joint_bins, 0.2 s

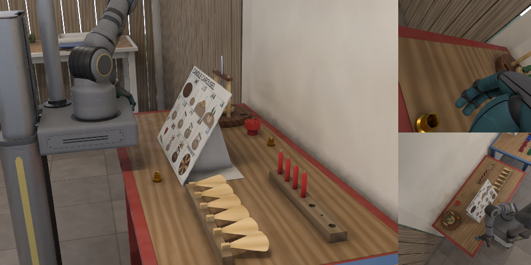R joints -46 43 41 127 -106 52 139, 169 373 68, 0 0 -100, 87 49 0, 33, tips 13 17 104, 20 62 105, 6 62 105. Torso joints 596. Base. Camera 56 -1379 594, 22 92 -34, 97 -24 -2

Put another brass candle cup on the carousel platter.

123 133 128 125 128 132 130 104 128 128 128 128 128 128 128 128 128 128 128 128 128
